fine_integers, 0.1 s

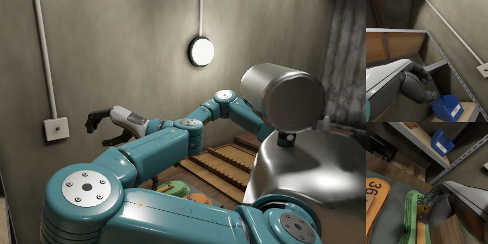R 534 -123 75, -1 -1 -100, 83 56 -1, 28, tips 15 25 124, 24 68 125, 6 69 125. L 506 125 393, 83 5 -55, -52 -25 -81, 31, tips 15 -24 124, 24 -70 125, 6 -70 125. Base. Camera 101 594 614, 35 -89 -30, -93 -37 0
53412,-12330,7471,-14652,-27761,180,2846,1468,2505,12417,2416,6835,12538,625,6868,12491,50560,12469,39316,-18649,14005,-9586,3128,1535,-2379,12450,2380,-6995,12544,645,-7018,12499,0,0,0

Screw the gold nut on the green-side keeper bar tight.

53600,-12409,7471,-10393,-29637,47,2856,1449,2528,12427,2415,6841,12536,624,6952,12482,50583,12460,39234,-18655,14012,-9573,3173,1546,-2343,12456,2386,-7016,12548,642,-7052,12512,-16,4,-3
